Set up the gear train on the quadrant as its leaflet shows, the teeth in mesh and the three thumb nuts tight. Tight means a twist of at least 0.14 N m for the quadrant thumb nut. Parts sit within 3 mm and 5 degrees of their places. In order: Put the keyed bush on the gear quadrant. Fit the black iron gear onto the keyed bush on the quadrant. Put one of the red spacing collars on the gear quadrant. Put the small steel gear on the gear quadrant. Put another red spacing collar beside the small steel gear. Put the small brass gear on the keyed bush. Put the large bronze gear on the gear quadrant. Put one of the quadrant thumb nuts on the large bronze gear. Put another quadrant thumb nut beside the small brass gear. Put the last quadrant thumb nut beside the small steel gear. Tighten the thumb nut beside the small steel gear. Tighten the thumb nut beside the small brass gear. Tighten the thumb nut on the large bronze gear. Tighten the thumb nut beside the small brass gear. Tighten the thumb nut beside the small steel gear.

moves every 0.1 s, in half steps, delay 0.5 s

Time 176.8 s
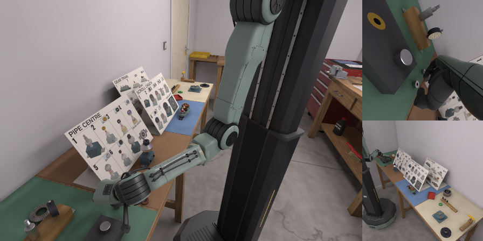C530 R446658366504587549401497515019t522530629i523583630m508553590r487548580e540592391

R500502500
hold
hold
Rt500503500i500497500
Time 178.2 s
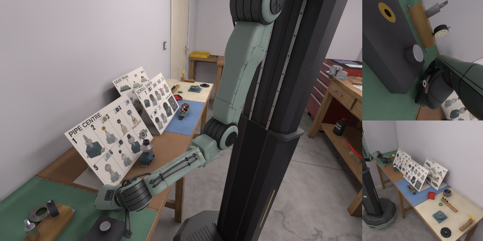C530 R446663366504587549401497514010t522535629i524575630m508553590r487548580e540591390

Rt501506497i501495497
Ri501495498m500500496r500500496
Rt500506498i501493497m500500496r500500497
Rm500500496r500500497
Rm500500496r500501497
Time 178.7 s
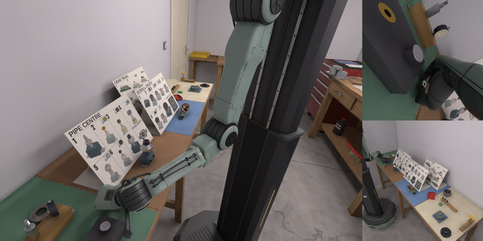C530 R446663366504587549401497514009t522535629i524573631m508553590r487548579e540591390

Rt500505498i501494498m500500496r500501497
R500492500t500502499i500497499m500500496r500501497
R500478500m500501497
R501452508r500501499
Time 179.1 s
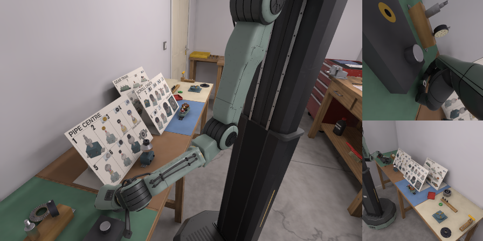C530 R446663366504587549401497514006t523537628i524572630m508552584r487549574e540591390

R502424520m500501500
R506412541500502500500t500503499i501496498
R508412566i501495498m500501500r500501499
R511418584501502498500t500504499m500501499
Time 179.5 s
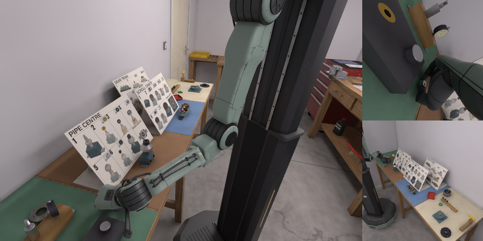C530 R446662366504587549401497514006t522537628i524572630m508552579r487550570e540592391

R514428597501504498500t501505498i501494497r500501498
R518438605t501506498i501493497m500500498
R520446609503502500500
R521454613503504500500t500507498i501492497
